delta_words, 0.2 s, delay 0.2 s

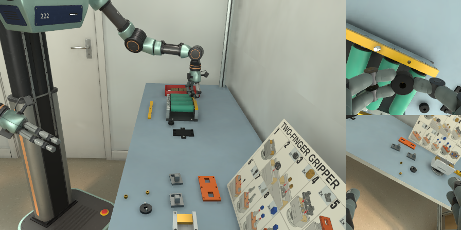R -333 403 688, 83 56 7, 35 -41 -84, 126, tips 0 -75 146, 12 74 147, -12 74 147. L 126 496 1368, 0 100 0, 39 0 -92, 21, tips 0 20 129, 12 -17 130, -12 -18 130. Base. Camera 1406, 1 41 91, 100 -3 0

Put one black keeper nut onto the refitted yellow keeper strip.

R right 0 L right 13 down 4 away 48 ccw 43 close 15t500493497i500506498m500506498 B500500500
